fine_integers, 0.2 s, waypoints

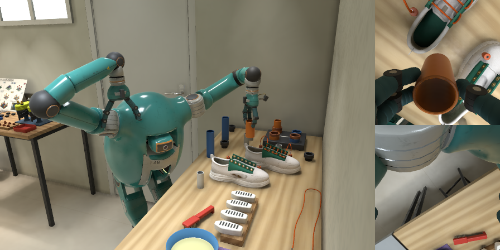R 180 -200 344, 0 0 -100, 0 100 0, 126, tips 0 -75 146, 12 74 147, -12 74 147. L 332 386 242, 0 0 -100, 92 -38 0, 36, tips 0 26 145, 12 -25 146, -12 -27 146. Base. Camera 1277 -635 710, -78 54 -32, 58 82 -3
18040,-20029,34400,40,31388,6,12610,0,-7489,14558,1151,7364,14673,-1152,7364,14673,33151,38646,24235,-26125,-17438,70,3550,0,2642,14498,1152,-2534,14626,-1151,-2703,14638,0,0,0

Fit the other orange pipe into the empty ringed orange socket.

18049,-20036,34400,39,31385,-7,12610,0,-7487,14560,1151,7360,14675,-1152,7360,14675,31366,43571,24035,-26093,-17401,46,2077,0,1374,14112,1151,-1558,14345,-1152,-1623,14353,-10,9,1
